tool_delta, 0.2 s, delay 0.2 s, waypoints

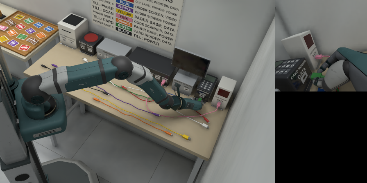R 406 1146 993, 49 51 71, 84 -4 -55, 4, tips 15 33 124, 16 60 125, 7 44 63. Base. Camera 2039, 5 74 67, 100 -6 0

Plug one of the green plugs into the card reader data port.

R506499514501499498497t501512496i502489496m500499501 B500500500
